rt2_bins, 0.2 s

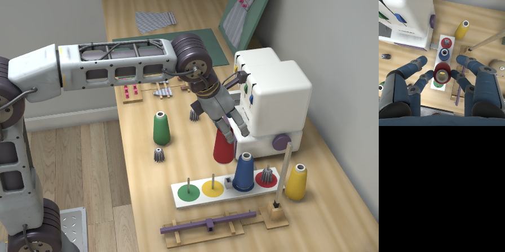R 823 50 237, 41 10 -91, 21 -98 -1, 56, tips 18 -36 146, 18 36 147, -18 25 151, -18 -25 151. Camera 560 -707 944, 16 73 -66, 98 -21 -1

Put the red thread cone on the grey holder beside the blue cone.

0 165 127 137 128 128 121 141 128 128 128 128 128 128 128 128 128 128 128 128
